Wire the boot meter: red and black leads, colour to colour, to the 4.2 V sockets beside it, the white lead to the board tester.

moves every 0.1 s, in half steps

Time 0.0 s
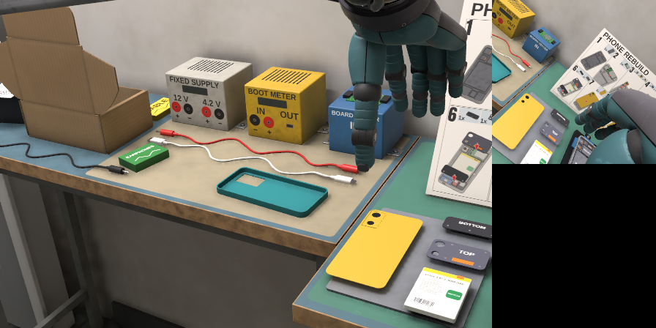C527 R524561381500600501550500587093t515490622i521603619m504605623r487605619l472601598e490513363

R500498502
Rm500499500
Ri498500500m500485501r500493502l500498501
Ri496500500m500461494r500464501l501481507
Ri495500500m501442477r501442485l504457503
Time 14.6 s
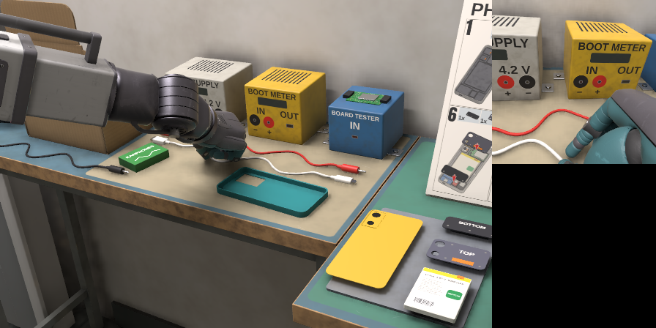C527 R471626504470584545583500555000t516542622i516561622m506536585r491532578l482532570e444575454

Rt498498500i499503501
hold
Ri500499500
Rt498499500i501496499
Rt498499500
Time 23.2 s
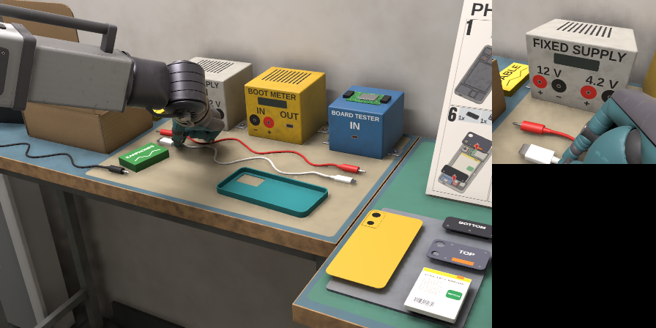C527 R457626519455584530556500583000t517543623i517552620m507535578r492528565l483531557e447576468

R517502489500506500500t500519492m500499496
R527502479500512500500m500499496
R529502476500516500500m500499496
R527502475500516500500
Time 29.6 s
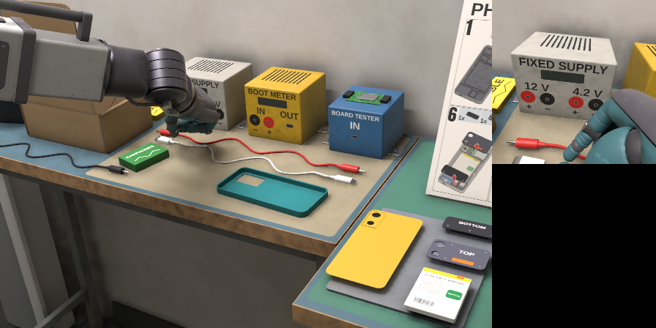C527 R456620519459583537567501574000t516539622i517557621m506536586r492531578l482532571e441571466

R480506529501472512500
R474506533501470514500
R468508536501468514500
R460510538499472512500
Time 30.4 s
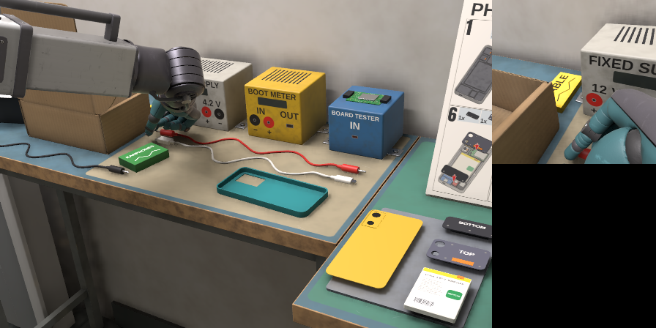C527 R442624531439576519540509591000t515537622i516558621m506536587r492531578l482532571e446576481

R506514498500502500500
R515506491500506500500
R523502485500508498500
R527502481500510498500
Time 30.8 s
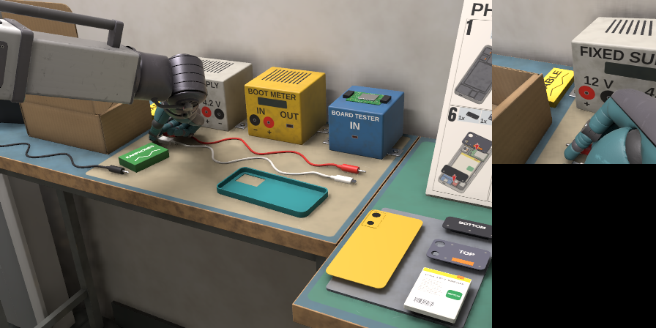C527 R445626529440577522543509590000t515537622i516558621m506536587r492531578l482532571e447578479

R529502480498512498500
R529500480498512496500
R529500480498510496500t499501500
R523500485498508498500
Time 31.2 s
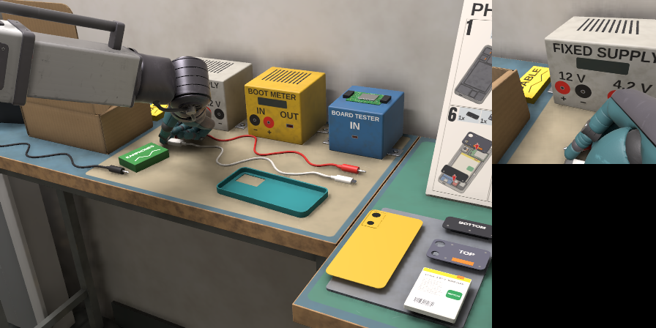C527 R451626525443578526551508586000t516537622i516558622m506536587r492531578l482532571e448577474

R512500495t498502500
hold
hold
hold
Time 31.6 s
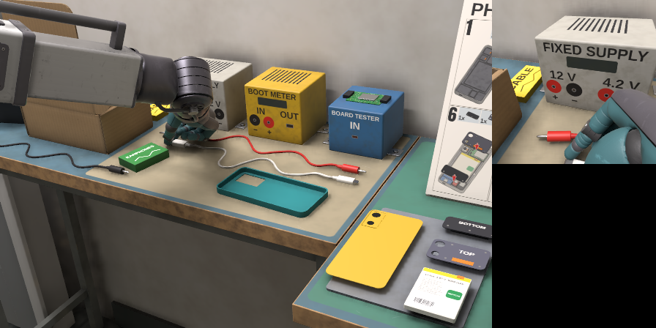C527 R452626524444578527552509585000t515537622i516558622m506536587r492531578l482532571e449577473

R502502500
hold
R504502500498500498500i500499500
R506500498498500494500
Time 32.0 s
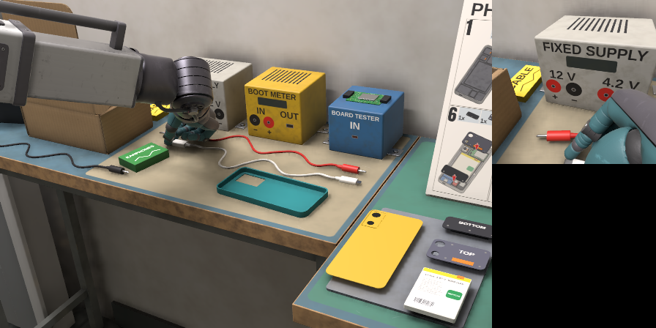C527 R453626524444579526552509585000t515537622i516558622m506536587r492531578l482532571e449576473

R508500496499500490500t498502499
R510500495497500490500
R510500495497498490500
R510500495497498490500
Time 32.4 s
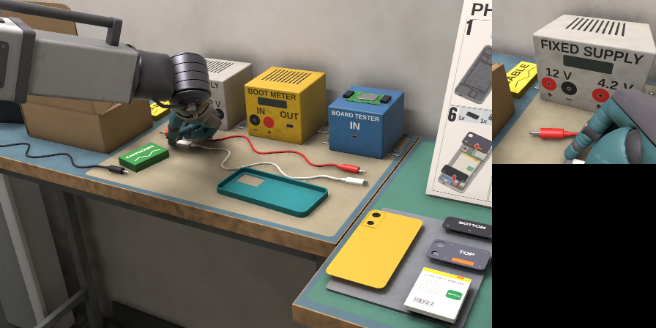C527 R454626522450583524552507585000t515537622i516558622m506536587r492531578l482532571e448575473

R515500489496498492500
R523502481498498494500
R527502475
R529502474498498498500
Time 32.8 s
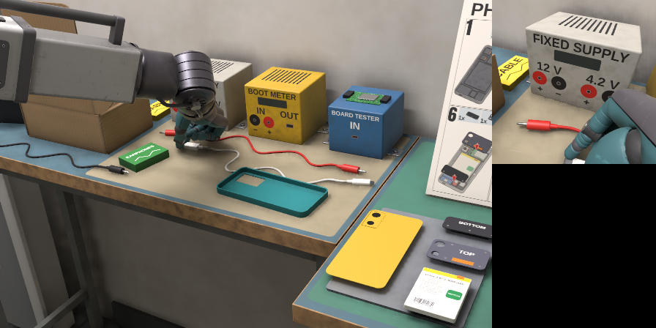C527 R458626519454586523552505586000t515538622i516558622m506536587r492531578l482532571e450574470

R529502474
R529502474500498498500i500498500
R527502475500498498500
R527502475498496500500
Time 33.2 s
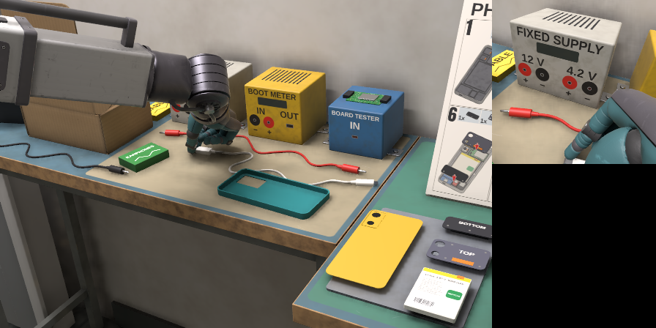C527 R464626514454586522550505586000t515538622i516558622m506536587r492531578l482532571e455574466

R521502483498498500500
hold
hold
R500502500
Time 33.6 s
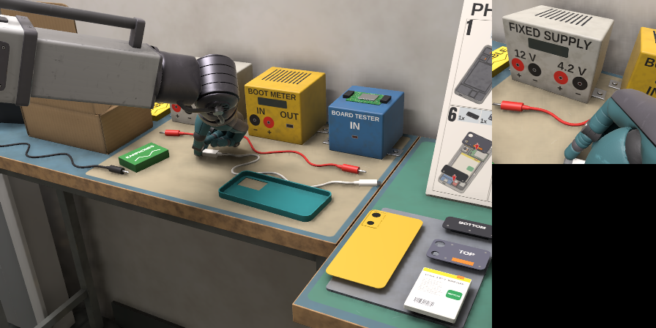C527 R467626511454586521549505587000t515538622i516558622m506536587r492531578l482532571e458574464

hold
hold
hold
hold
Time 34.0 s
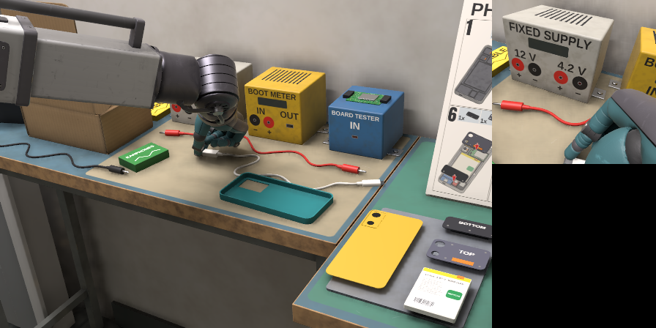C527 R467626511454587521549505587000t515538622i516558622m506536587r492531578l482532571e458574464

hold
hold
hold
R492502506500498500500
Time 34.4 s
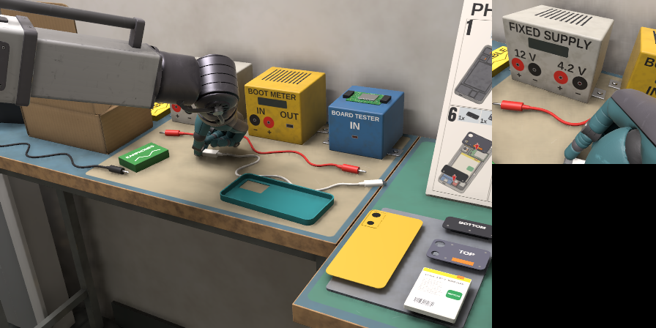C527 R467626511454587521549505587000t515538622i516558622m506536587r492531578l482532571e458574464

R483502509500496500500
R479500511500496500500i500498500
R479498511500496502500
R490484505504494502500t501500500i500501500
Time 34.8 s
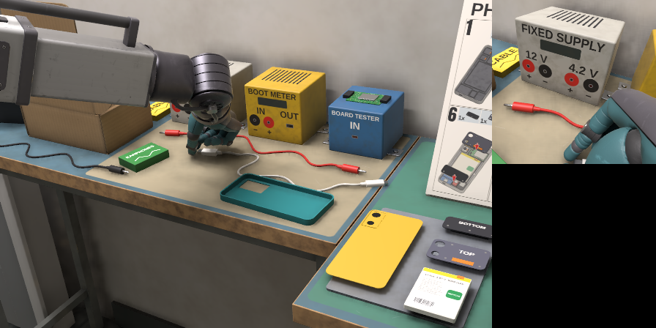C527 R464626512454587520547505588000t514539622i517557621m506537587r492531578l482532571e455574466

R506472496508492502500t501499500
R519470489510492503500
R525476489510494505500
R518488493
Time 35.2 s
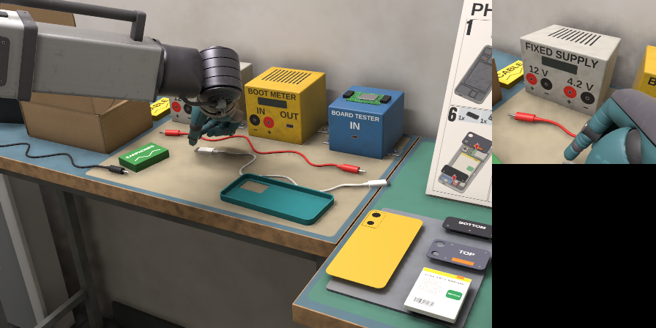C527 R465620511452585522543501590000t515538622i517558621m506537587r492531578l482532571e460571463

hold
hold
hold
hold
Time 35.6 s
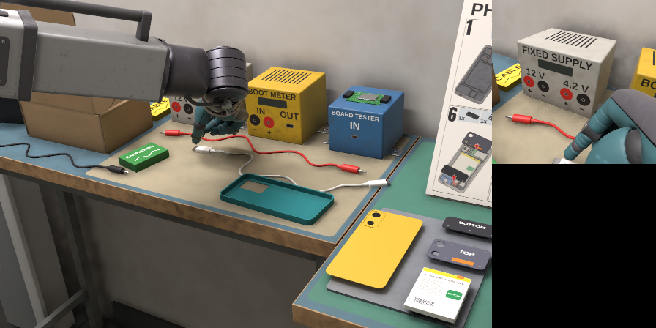C527 R467619510450584523542500591000t515538622i517558621m506537587r492531578l482532571e461571463

hold
hold
hold
hold
Rt500497501i499505501
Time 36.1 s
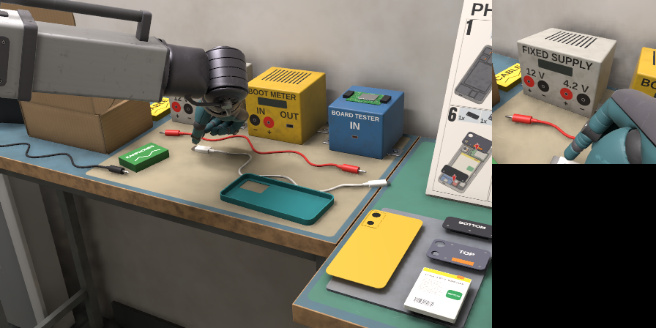C527 R467619510450584523542500591000t515538622i517558621m506537587r492531578l482532571e461571463

Rt500484504i499519502
Rt500468503i499534500
Rt500459500i500538497
Rt500467497i500528495
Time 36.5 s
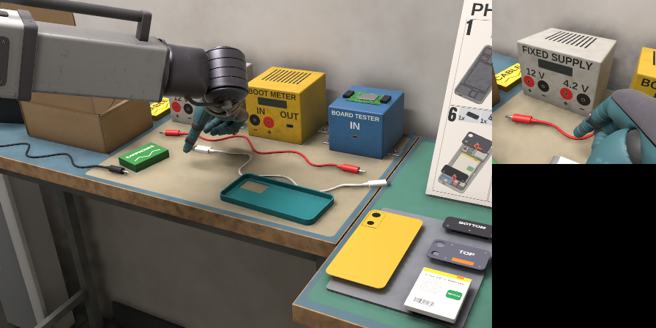C527 R467619510450584523542500591048t515503625i515594621m506537587r492531578l482532571e461571463

hold
hold
hold
Rt500500499i500499501
Rt500504500i500496502
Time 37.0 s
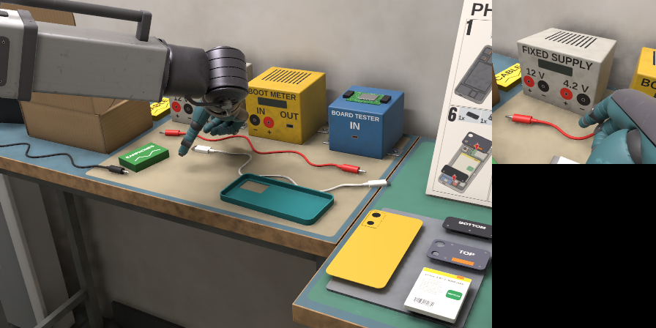C527 R467619510450584523542500591064t515491622i515603619m506537587r492531578l482532571e461571463

Rt500507500i500493502
Rt500510500i500491502
Rt500510499i499490501
Rt500510495i499492497
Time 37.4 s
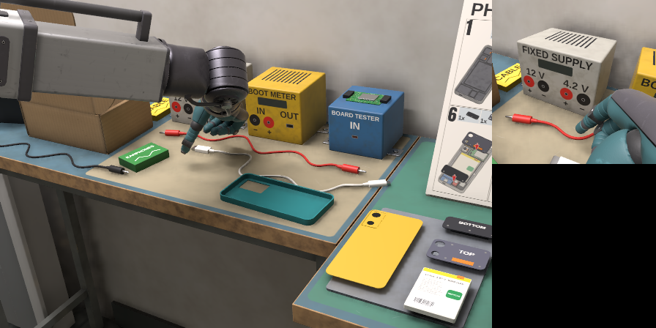C527 R467619510450584523542500591049t515501622i515593621m506537587r492531578l482532571e461571463

Rt500511488i500491492
Rt501510487i501491487
Rt501510489i502490487
Rt501509493i501490491
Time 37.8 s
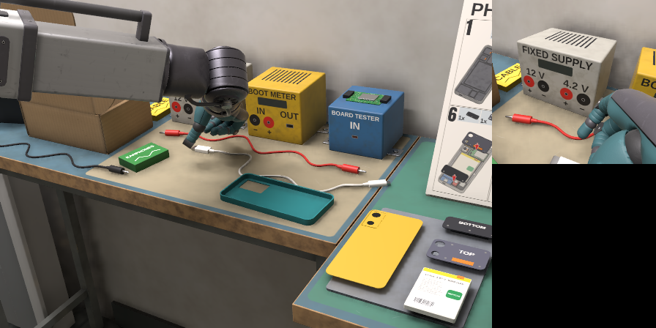C527 R467619510450584523542500591032t516513610i515582611m506537587r492531578l482532571e461571463

Rt501510495i501490496
Rt501510497i501490499
Rt501504499i501495500
Rt501504500i501496500
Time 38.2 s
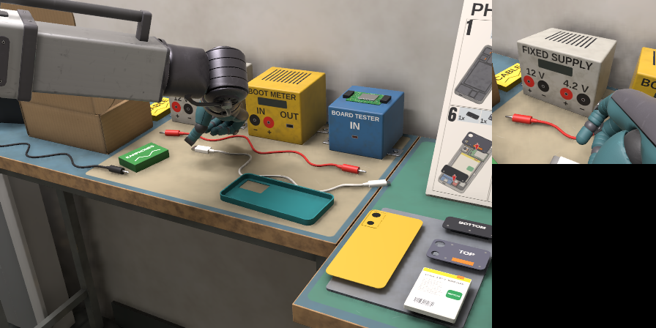C527 R467619510450584523542500591014t517525604i517570605m506536587r492531578l482532571e461571463

Ri500498500
hold
Rt500501498i501495498m500500499r500500499l501500500
Rt499499500i500499500m500499500
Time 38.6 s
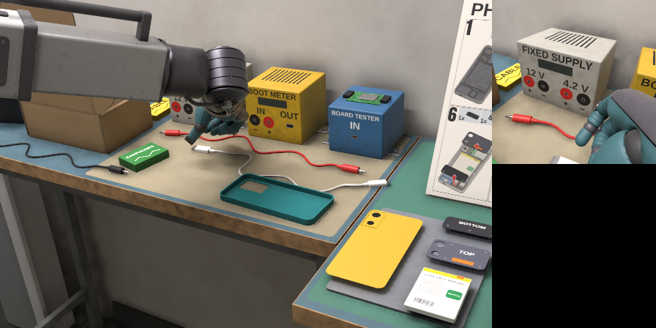C527 R467619510450584523542500591010t518527604i518567605m506536587r492531578l482532571e461571463

Rt499500500i500501500m500500501
R504504502t500500501i499502501m500500501
R506508502
R508510504
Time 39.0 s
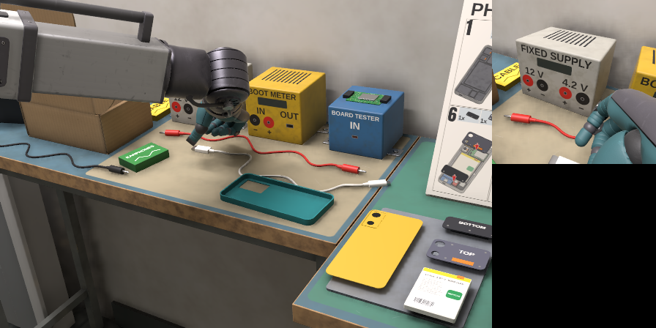C527 R467620510450584523542500591010t517527604i518568605m506536587r492531578l482532570e462572463

R508510506500502500500
R506510506
R506510504500502498500
R506510504
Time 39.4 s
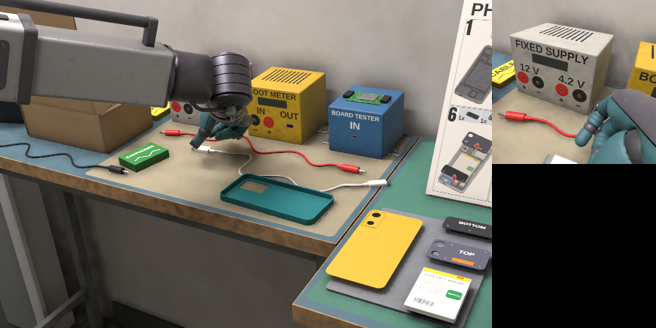C527 R469622511451584524543500590010t518527604i517568605m506536587r492531578l482532570e463574463

R506510504500502500500
R506506504
hold
hold
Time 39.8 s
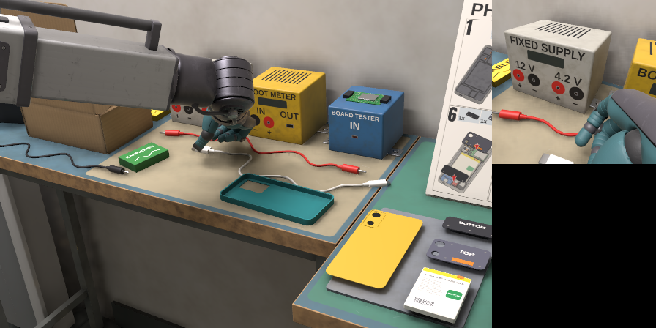C527 R470624512451584524544500590010t518527604i517568605m506536587r492531578l482532570e463575464

hold
R483514509498502500500
R469526514498504500500
R473530513500504500500
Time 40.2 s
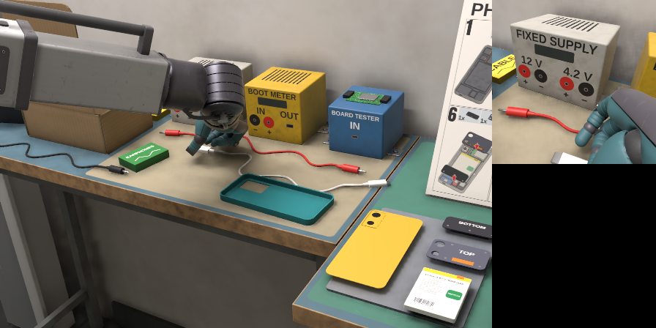C527 R466627514452584524545500589010t518527604i517568605m506536587r492531578l482532570e460577465

R485530509
R494528506
R498524502
R500520500
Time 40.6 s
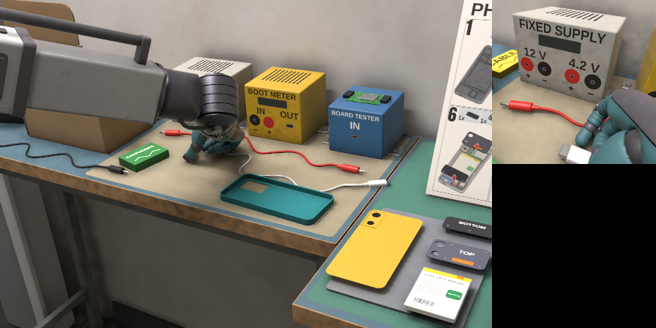C527 R464630514452584525546499589009t518527604i518567604m506536586r492531578l482532570e458580466

hold
Rr499501500
Rt499501501i499501502
Rt499502501i499500502
Rt499505500i500497501
hold
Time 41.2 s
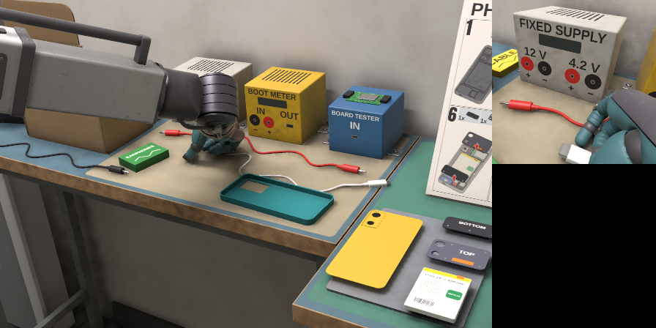C527 R465630514453584525546499589009t518528604i518567604m506536585r491532578l482532570e458580466

hold
Ri500497500
Rt499503500i500496500
Rt499498501
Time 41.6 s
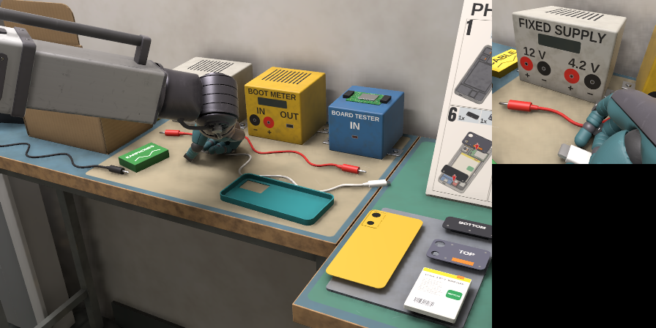C527 R465630515453584525546499589005t519531604i519566604m506536585r491532578l482532570e458581466

hold
hold
hold
Rt498498501
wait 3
